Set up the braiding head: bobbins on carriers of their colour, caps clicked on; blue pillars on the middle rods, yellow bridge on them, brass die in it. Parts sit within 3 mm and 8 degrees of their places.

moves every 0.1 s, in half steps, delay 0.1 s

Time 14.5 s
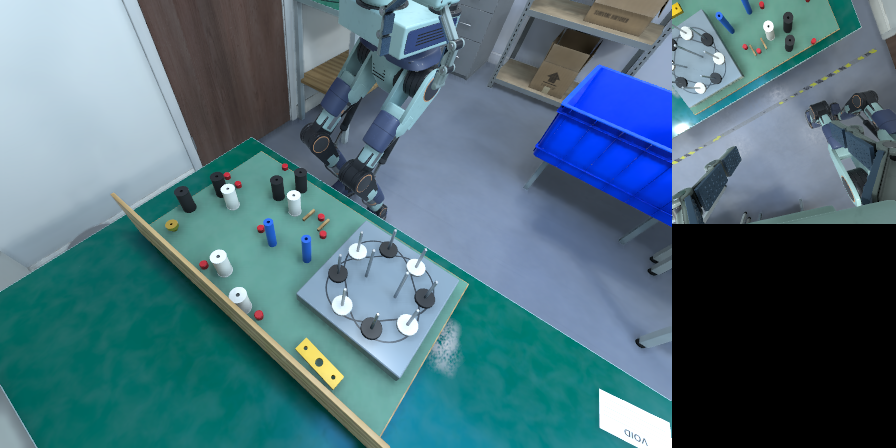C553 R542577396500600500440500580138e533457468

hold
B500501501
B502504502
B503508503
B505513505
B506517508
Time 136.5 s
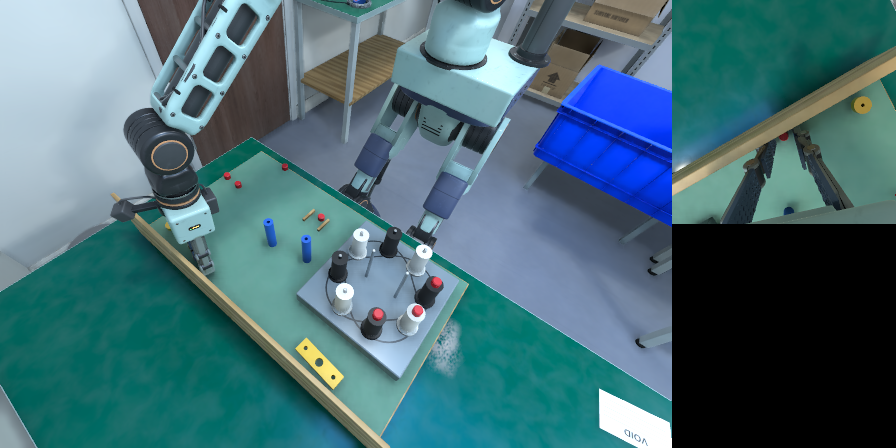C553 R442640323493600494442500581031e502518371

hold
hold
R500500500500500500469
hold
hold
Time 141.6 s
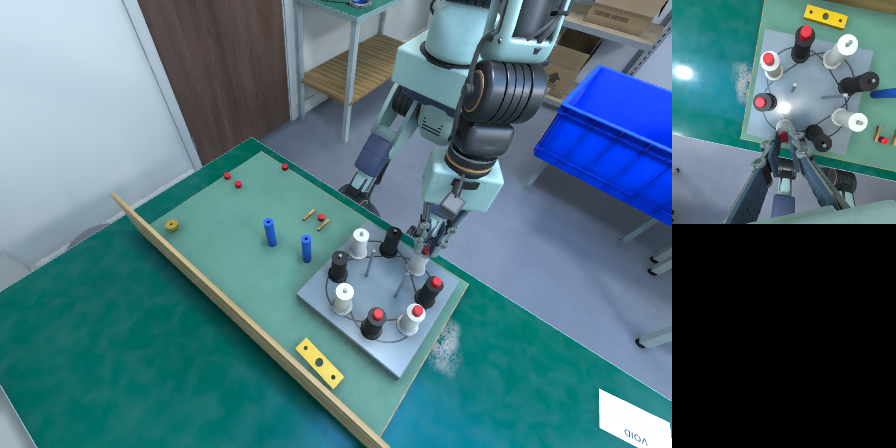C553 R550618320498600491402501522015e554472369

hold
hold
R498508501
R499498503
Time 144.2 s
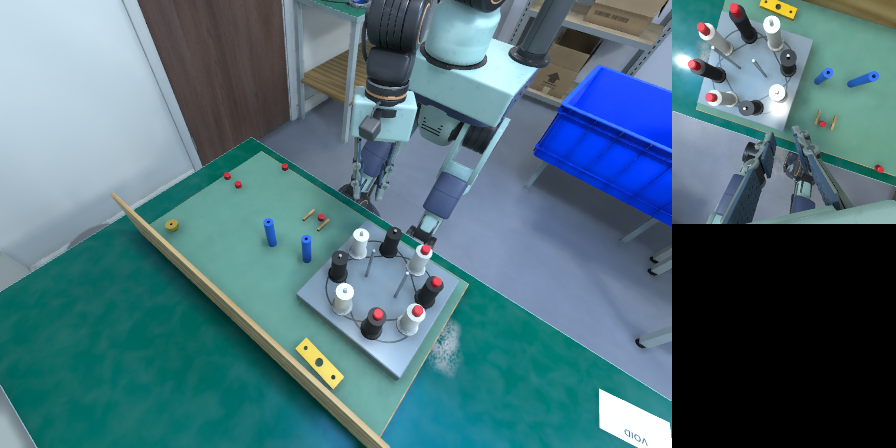C553 R522611350500599487400501510030e537464395

R429520575498492501500
R429520575496492501500
R430520575496492501500
R430518575499492503500
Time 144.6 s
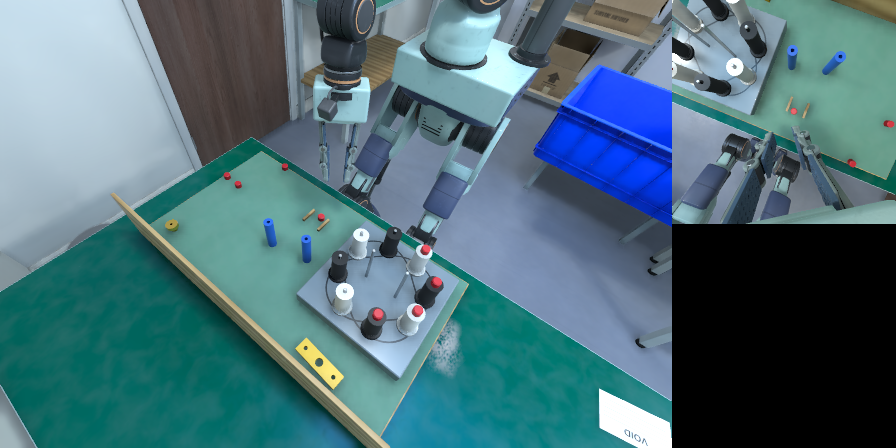C553 R507616366501599484400501503030e525467408

R429518575499492503500
R429520575498492501500
R429520575498492501500e462536585
R432522572498492501500e467538581
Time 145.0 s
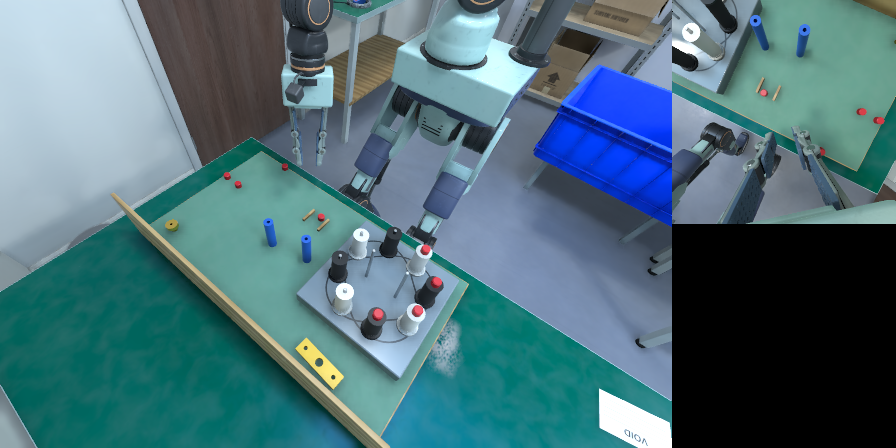C553 R492620382501598482400501497030e515472425

R434528571498492501500
R447538556498492501500
R469550532
R487548513
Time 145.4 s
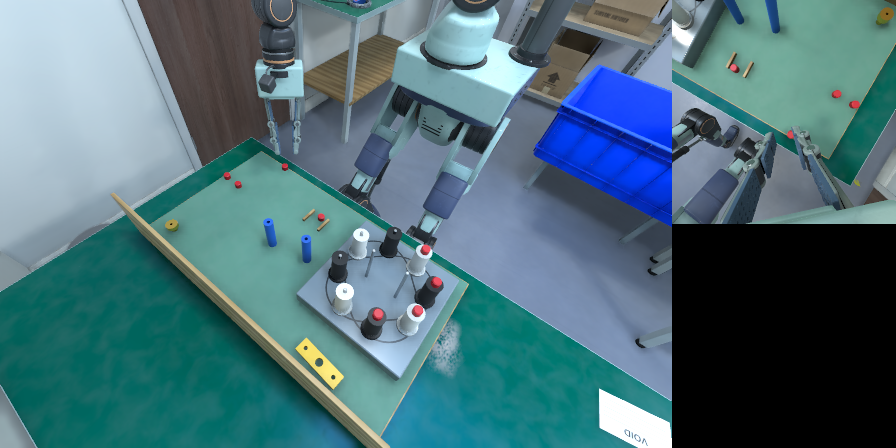C553 R478626396503598480400501490030e508482441

R497534503
R500518500
hold
hold
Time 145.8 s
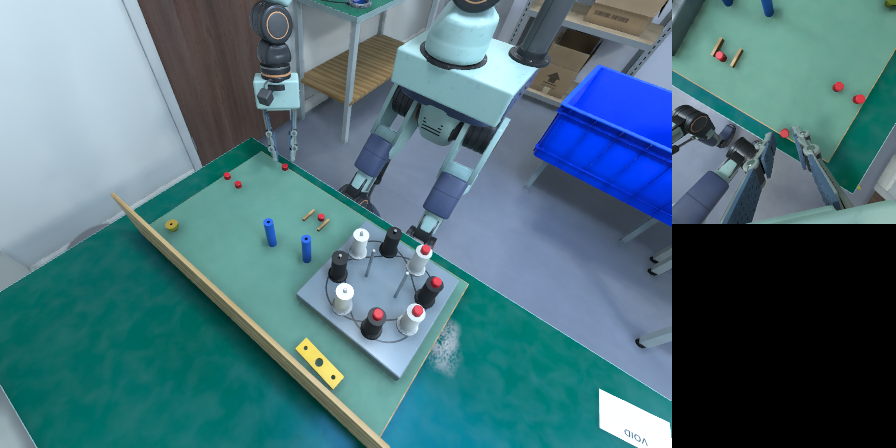C553 R477634398503598480401501490030e503488441

hold
R500500500
R500506500
R500514500
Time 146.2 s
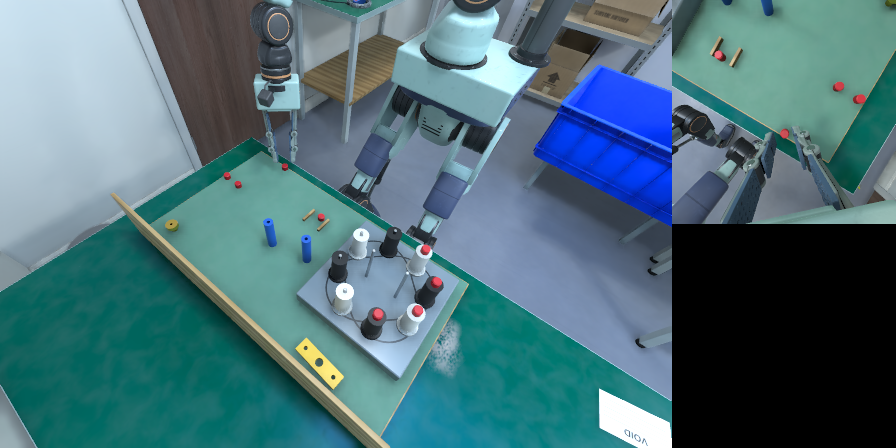C553 R477634398502598480400500490030e503487440

R500522500
R500524500
R500522500
R500516500
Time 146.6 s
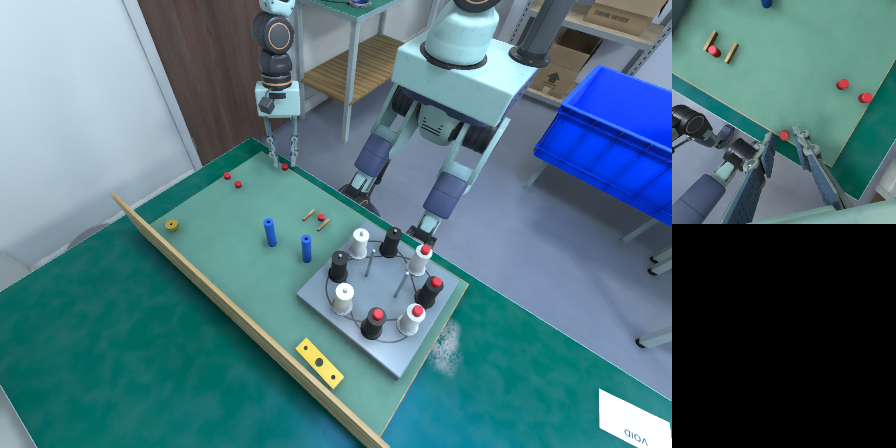C553 R477639397503598480400501490030e500490439

R500508500
R500502500
hold
hold
R500500500500500500470
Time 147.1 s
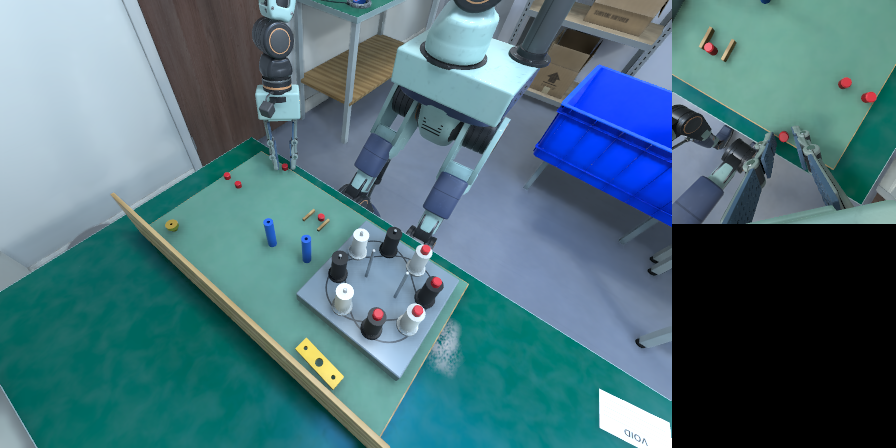C553 R477640397502598480400501490030e499492439

hold
hold
hold
hold
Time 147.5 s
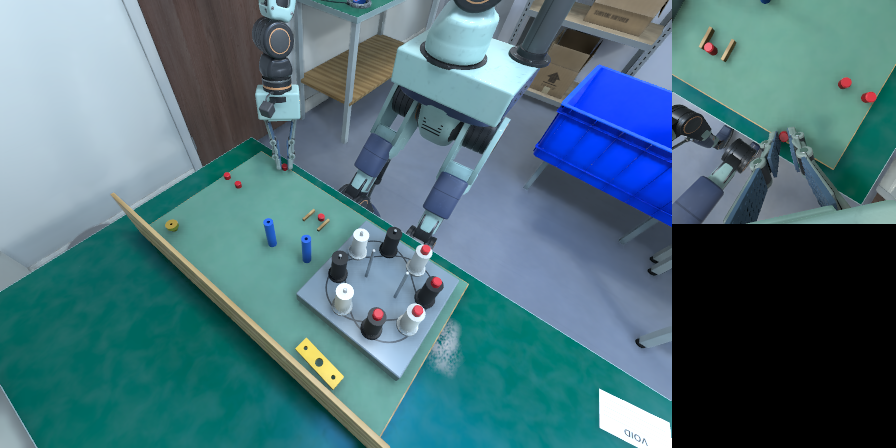C553 R477640397502598480400500490016e499492439

hold
R500490500
R502474499
R505448490500502500500
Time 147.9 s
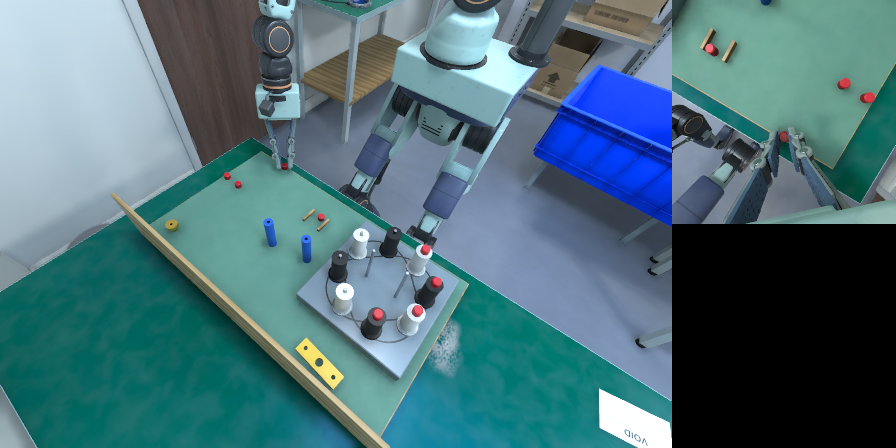C553 R477639397502598480400500490015e500491439

R510424469500504500500
R519424445500508500500
R530444420500512500500
R536464403499516498500
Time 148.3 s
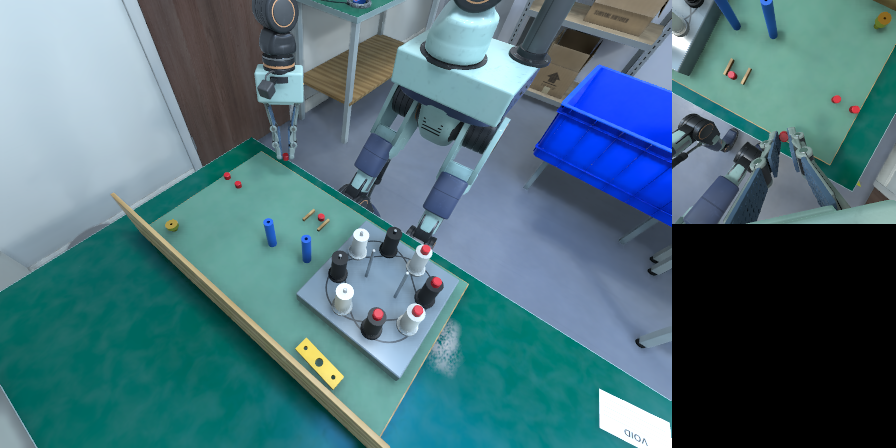C553 R481623387501598480400500496015e509478432

R537474398499518498500
R538478396500518500500
R536480397500516500500
R536480397498516501500
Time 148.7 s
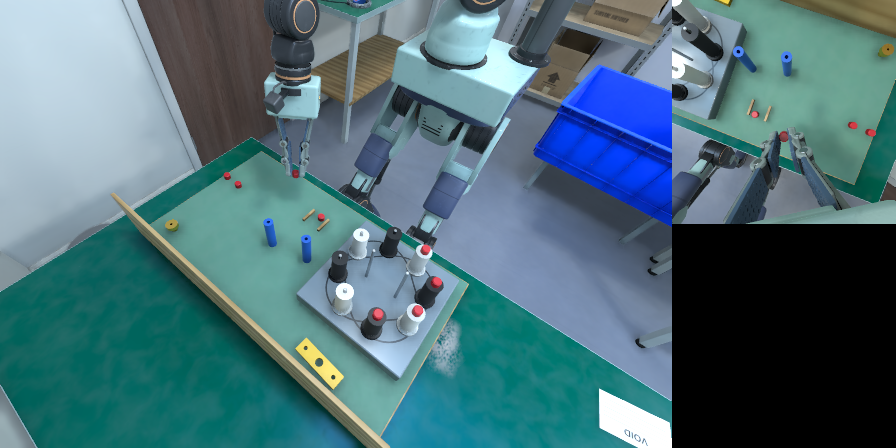C553 R489618365498598481400500509015e515473413

R537478398497516499500
R537478398498516501500
R537480398500516500500
R536478397500516500500
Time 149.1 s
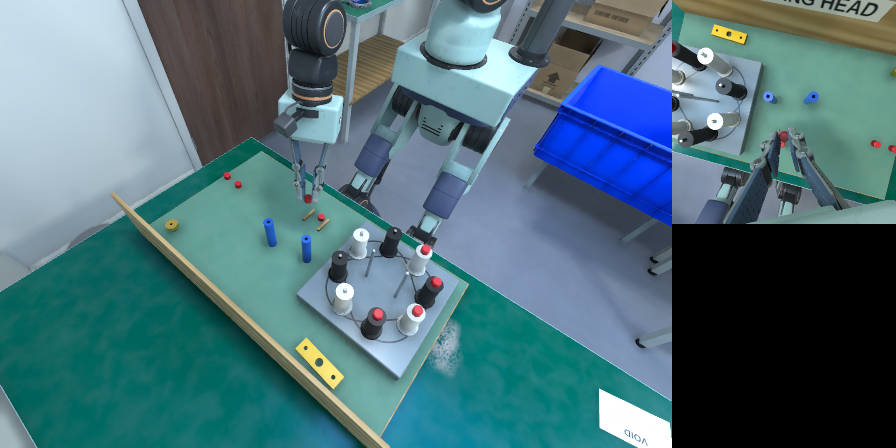C553 R496614346496598481402500520015e521471400

R538478396498516501500
R539478398498516501500
R539480398500518500500
R537480398500518500500
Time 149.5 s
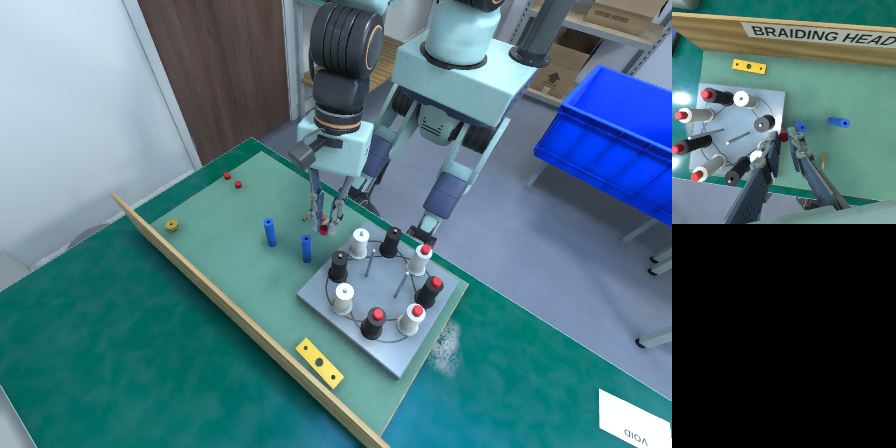C553 R504610323494598481405500532015e531471385

R537480398498516501500
R531490413498514501500
R523508437500510500500
R514522461
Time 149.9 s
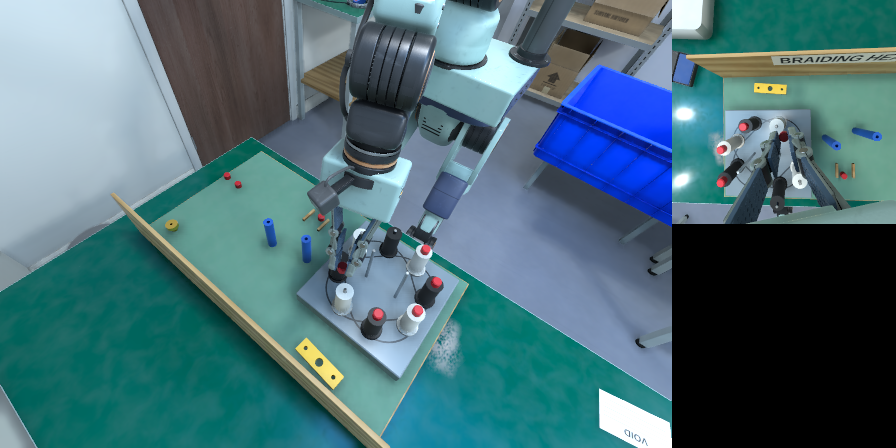C553 R512608302492598483410500544015e540476371

R505524484498502501500
R499518498
R499512503
R498508501
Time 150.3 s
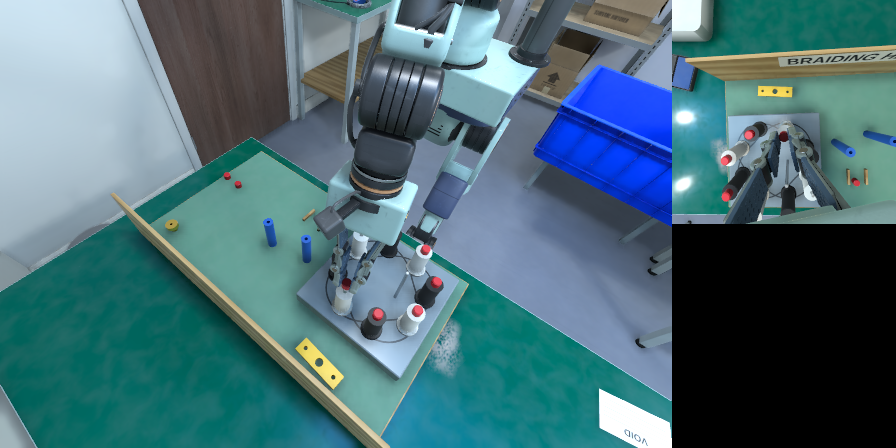C553 R512611300491598482410500544015e540478368

hold
R500500500
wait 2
R500506500
R500514500501500497500
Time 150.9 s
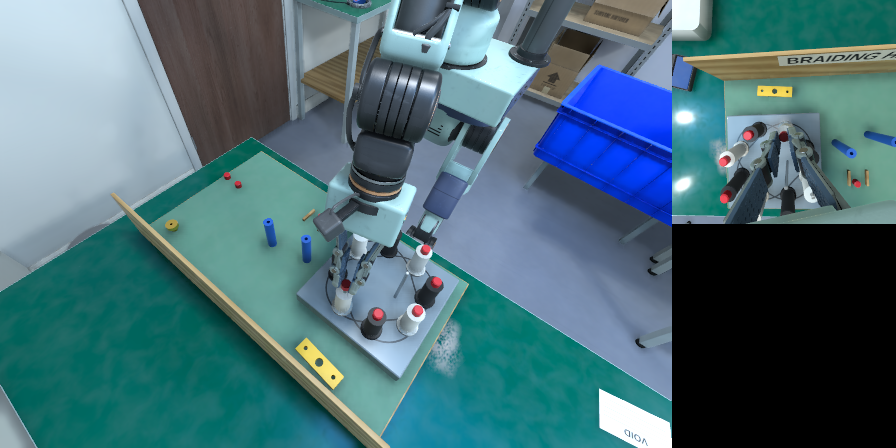C553 R512612300491598482410500544015e540478367

R500518500
R500518500
R500522500
R500524500
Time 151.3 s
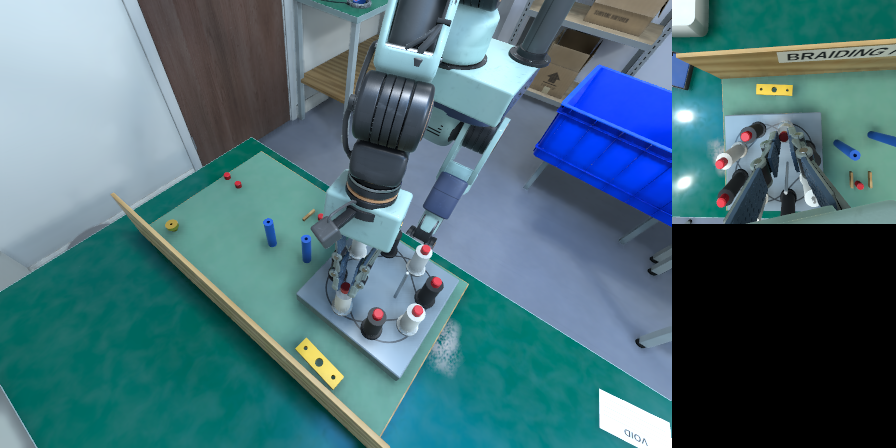C553 R512615300492598483410501544015e538480366

R499522498
R500528500
R500530500
hold
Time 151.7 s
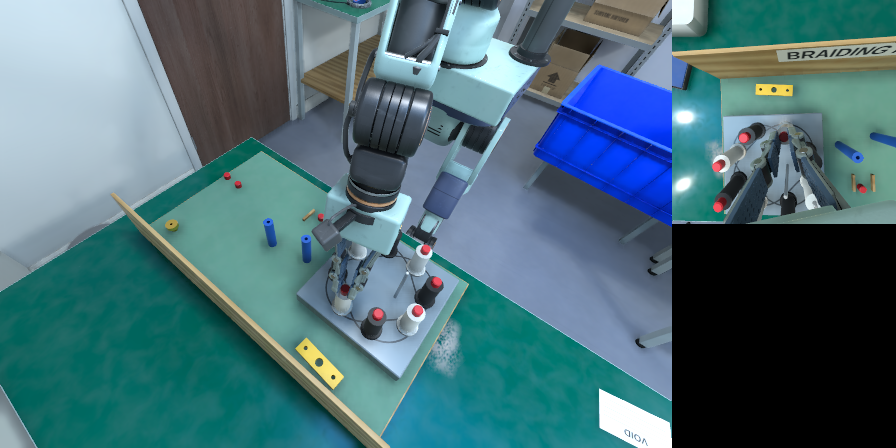C553 R512617300492598482410501544016e538481365

hold
R500520500
R500518500
R501508502
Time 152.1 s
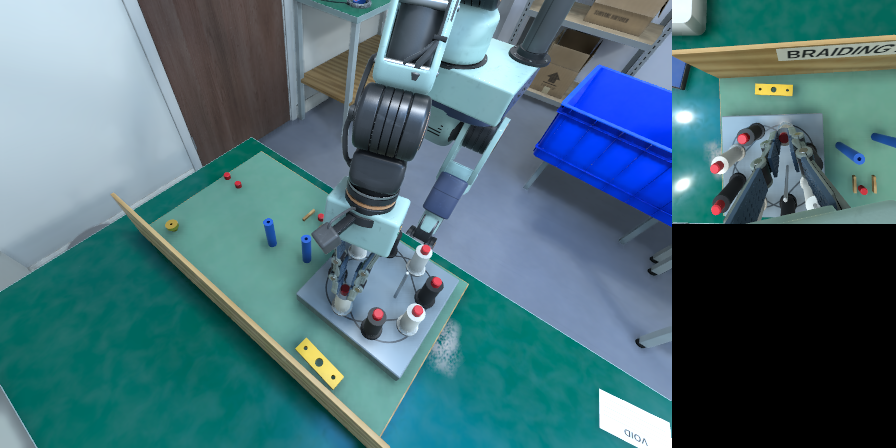C553 R512618300492598482410501544015e538482364

R501498502
R501496502
hold
hold
R501496502500500500515
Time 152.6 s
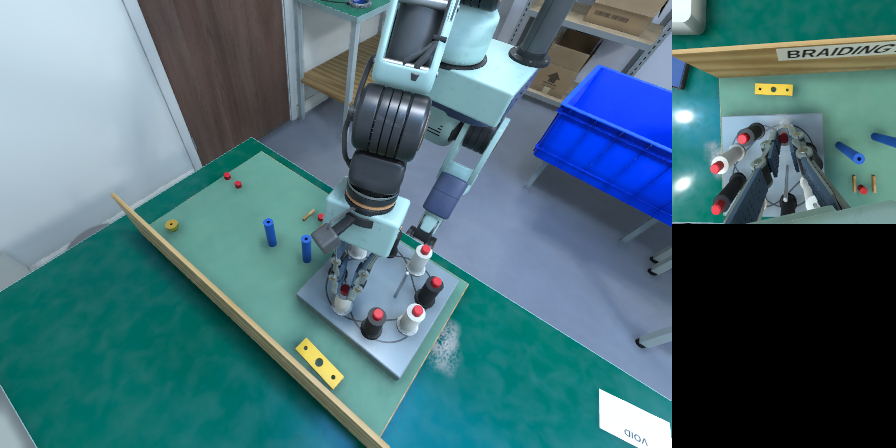C553 R512618300492598482410501544015e538482365

hold
hold
hold
hold
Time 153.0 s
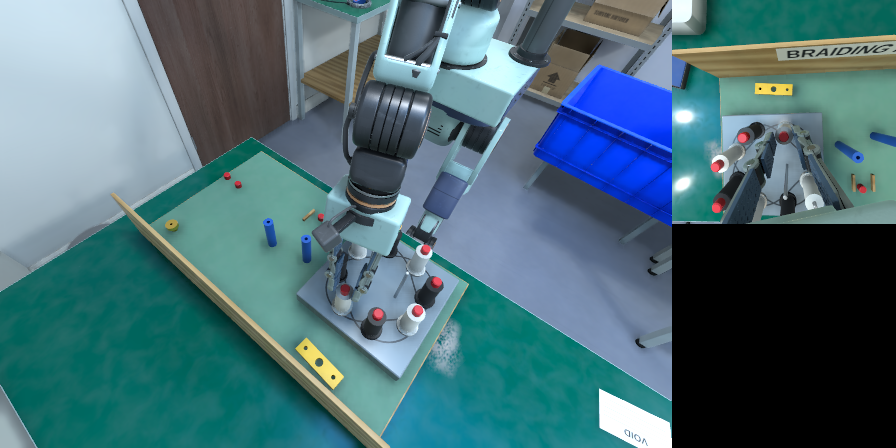C553 R512617300492598482410501544030e538481365

hold
R500490500
R501474502
R488458515500506500500
R470452536502514499500
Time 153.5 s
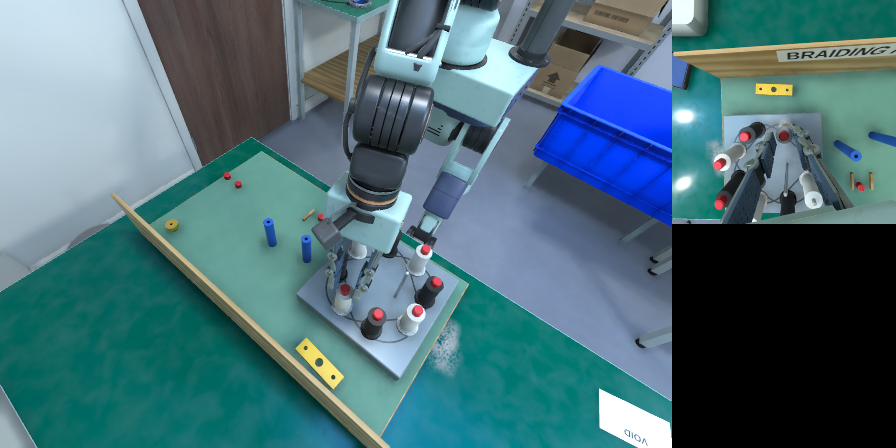C553 R512615300492598482410501544030e539480366

R452466559501522497500
R441492575501526497500
R434512584503530497500
R434518584503530497500
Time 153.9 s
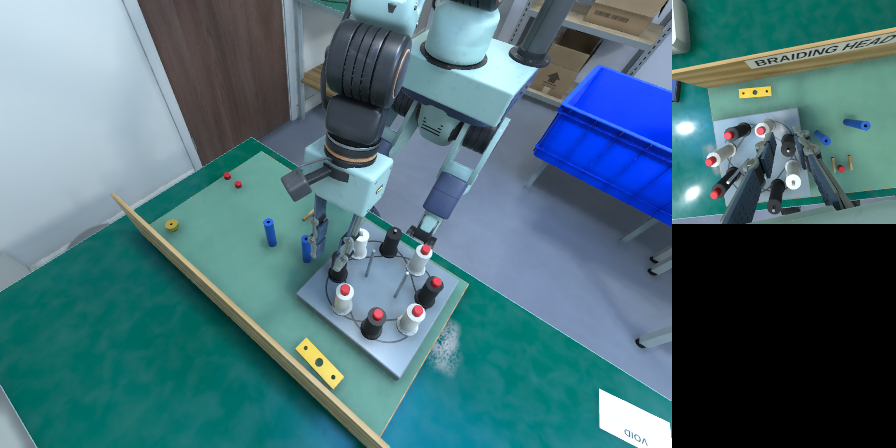C553 R503608312491598484418501557030e537474374

R433520587503532497500
R434518586501532497500
R434518584502530499500
R434518584504530499500
